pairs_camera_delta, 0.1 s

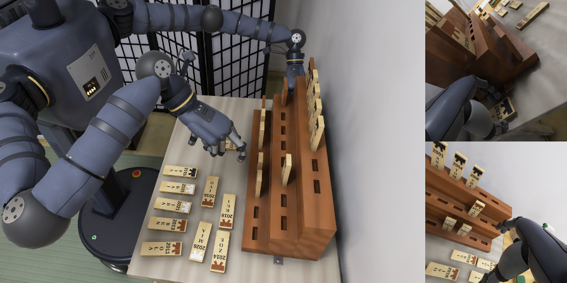R 8 14 661, 5 66 75, 93 24 -27, 96, tips 15 -12 123, 24 105 124, 6 106 125, -10 40 67, -21 39 59. L 291 -155 1114, 11 67 73, 11 -74 66, 43, tips 15 -18 124, 23 -76 125, 7 -75 125, -10 -40 66, -21 -39 60. Base. Camera 1585, -5 -65 -76

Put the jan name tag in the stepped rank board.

R: position x=+0 y=+0 z=+0 rotation rx=+0.1 ry=+0.0 rz=-0.1 thumb thumb_x=+0 thumb_y=+0 thumb_z=+0 index index_x=+0 index_y=+0 index_z=+0 middle middle_x=-1 middle_y=+0 middle_z=+0 ring ring_x=+0 ring_y=+0 ring_z=-1 little little_x=+0 little_y=+0 little_z=+0 | L: position x=+0 y=+4 z=+5 grip=-1 thumb thumb_x=+0 thumb_y=+0 thumb_z=+0 index index_x=+0 index_y=+0 index_z=+0 ring ring_x=+0 ring_y=+0 ring_z=-1 little little_x=+0 little_y=+0 little_z=+0 | base forward=+0 left=+0 turn_left=+0.0
